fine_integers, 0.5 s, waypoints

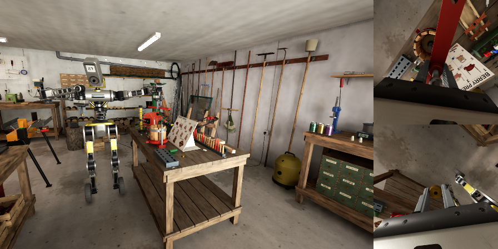R 450 -127 1099, 0 0 -100, -71 -71 0, 29. L 430 532 1136, -1 0 -100, -50 87 0, 32. Base. Camera 2093 -8 1346, -87 45 -21, 45 89 3
45049,-12739,109873,29031,-11979,-7,2872,42999,53164,113574,8093,-30310,-56,3170,0,0,0

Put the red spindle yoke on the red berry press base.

45015,-12776,109907,29035,-11984,-4,0,45099,54800,105425,235,-31407,-23,2129,-3,5,2
